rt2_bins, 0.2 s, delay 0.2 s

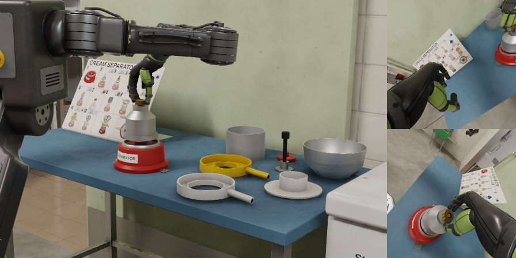R 452 -195 212, 0 -1 -100, 51 86 -1, 39, tips 15 20 125, 24 74 125, 6 75 126, -10 40 62, -21 39 57. L 494 143 314, -1 0 -100, -87 49 1, 25, tips 16 -19 106, 17 -74 107, 7 -43 74, -10 -40 66, -21 -40 59. Base. Camera -1216 -840 524, 94 27 -22, 28 -96 1

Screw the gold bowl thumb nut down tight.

0 128 128 128 128 128 210 154 128 128 128 128 128 128 128 127 128 128 128 129 128 128 128 128 128 128 128 128 128 188 128 128 128 128 128 128 128 128 128 128 128 128 128 128 128 128 128 128
